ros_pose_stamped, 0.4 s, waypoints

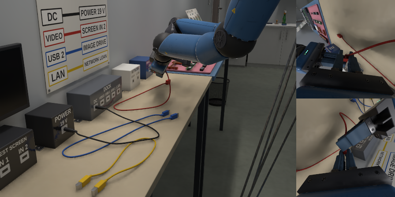R 525 -289 100, 24 67 -70, 18 68 71, 10. L 492 -274 95, 26 -75 -61, 25 66 -71, 19. Base. Camera 164 863 389, 30 -90 -33, -95 -32 0
right_pose: {position: {x: 0.5247, y: -0.2892, z: 0.0999}, orientation: {x: 0.133, y: 0.913, z: 0.376, w: 0.079}}
right_gripper: {position: 0.0097}
left_pose: {position: {x: 0.4917, y: -0.2738, z: 0.0950}, orientation: {x: 0.061, y: 0.895, z: -0.406, w: 0.173}}
left_gripper: {position: 0.0187}
base: {forward: 0.0000, left: 0.0000, turn_left: 0.000}

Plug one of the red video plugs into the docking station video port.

right_pose: {position: {x: 0.5245, y: -0.2898, z: 0.0996}, orientation: {x: 0.136, y: 0.914, z: 0.375, w: 0.077}}
right_gripper: {position: 0.0297}
left_pose: {position: {x: 0.4923, y: -0.2737, z: 0.0951}, orientation: {x: 0.060, y: 0.895, z: -0.406, w: 0.173}}
left_gripper: {position: 0.0000}
base: {forward: 0.0003, left: -0.0004, turn_left: 0.000}
